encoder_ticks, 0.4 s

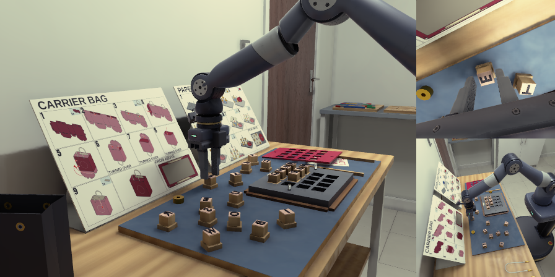R joints -2 63 54 0 63 9, 654 19 56, -1 0 -100, -13 -99 0, 34. Torso joints 511. Base. Camera 154 784 337, 54 -82 -20, -84 -55 -1
2028,2762,2666,2049,2769,2155,34,511,0,0,2048

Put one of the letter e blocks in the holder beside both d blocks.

2029,2775,2667,2049,2755,2153,34,511,0,0,2048
